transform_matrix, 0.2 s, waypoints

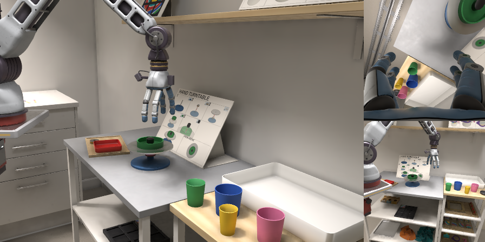R 763 -113 262, 0 0 -100, 43 90 0, 119, tips 18 -67 147, 18 67 147, -18 67 147, -18 -67 147. Base. Camera 779 -1285 523, 5 97 -24, 100 -5 1
matrix: -0.901 0.433 0.000 0.763 0.433 0.901 -0.001 -0.113 0.000 -0.001 -1.000 0.262; gripper: 0.119; thumb: 0.018 -0.067 0.147; index: 0.018 0.067 0.147; middle: -0.018 0.067 0.147; ring: -0.018 -0.067 0.147
base: 0.000 0.000 0.000

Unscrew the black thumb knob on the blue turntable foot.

matrix: -0.634 0.773 -0.001 0.759 0.773 0.634 -0.001 -0.088 0.000 -0.001 -1.000 0.249; gripper: 0.101; thumb: 0.018 -0.058 0.147; index: 0.018 0.057 0.147; middle: -0.018 0.057 0.147; ring: -0.018 -0.057 0.147
